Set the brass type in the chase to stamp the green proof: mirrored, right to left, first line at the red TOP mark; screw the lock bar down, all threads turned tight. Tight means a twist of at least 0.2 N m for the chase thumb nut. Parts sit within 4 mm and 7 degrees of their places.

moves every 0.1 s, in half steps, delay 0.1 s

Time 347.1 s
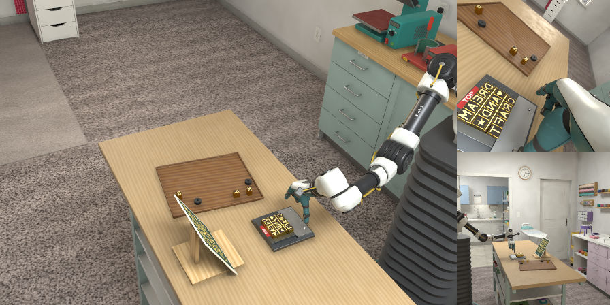C538 R568782537494600499457498590074t516487623i516607623m506545580r490541573l478539572e649742559

Rm500499495r500500496l501500497
R498496506500498500500t499517502i499488502m500499496l500501498
R491498519500496500500
R479500542500492500500t500515501i500488501
R463500569500486498500t500509500i500489500
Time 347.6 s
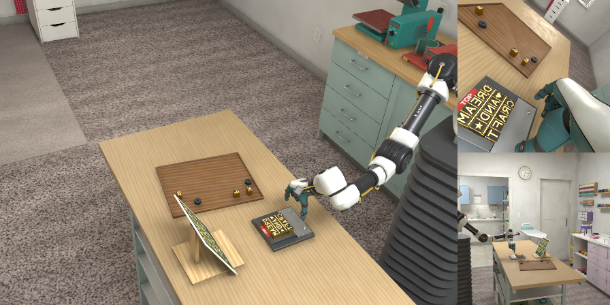C538 R567782540494600499455498589052t515502625i515595626m506543574r490541566l478539560e649743560

R453502590502482498500t500510500i500489500
R447502598502480498500t500512500i500489500
R447502600502480498500t500510500i500489500
R445500600502480498500t500509500i500489500
R447500598502480498500t500501499i500496499
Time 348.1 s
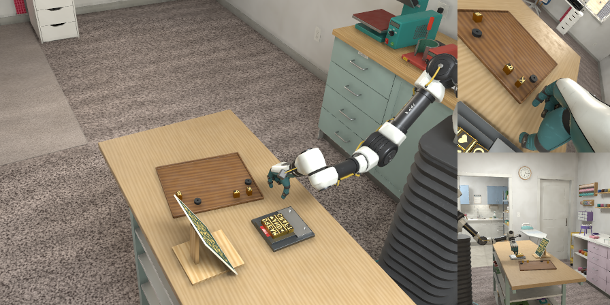C538 R554783563497600499441499581029t515516625i515578626m506543574r490541566l478539560e642748577

R445502600500480498500t501516496i502482496m500500498r500500498l501500498
R447502598500480498500t500503500i500497500m500501500r500499500l501500500
R449500594502480498500t500500501i500501500
R460500577502484500500t501511498i501490498m500500499r500500499l500500499
R472500554502488500500t500498500i499502500m500500501r500501500l500499500
